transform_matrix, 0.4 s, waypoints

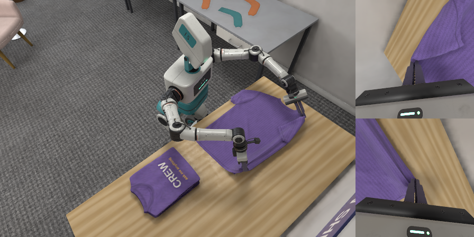R 628 -329 890, 34 -9 -93, 46 -85 25, 4. L 770 203 864, 65 -14 -75, -71 -47 -53, 3. Base. Camera 696 -886 2097, -39 43 -82, 81 58 -8
right matrix: 0.818 0.461 0.344 0.628 0.518 -0.851 -0.091 -0.329 0.250 0.252 -0.935 0.890; gripper: 0.004
left matrix: 0.273 -0.709 0.651 0.770 -0.873 -0.467 -0.143 0.203 0.405 -0.529 -0.746 0.864; gripper: 0.003
base: 0.000 0.000 0.000

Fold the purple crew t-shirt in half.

right matrix: 0.906 0.212 0.366 0.643 0.264 -0.960 -0.096 -0.335 0.331 0.184 -0.926 0.885; gripper: 0.001
left matrix: 0.446 -0.591 0.672 0.779 -0.704 -0.696 -0.145 0.200 0.553 -0.408 -0.726 0.861; gripper: 0.001
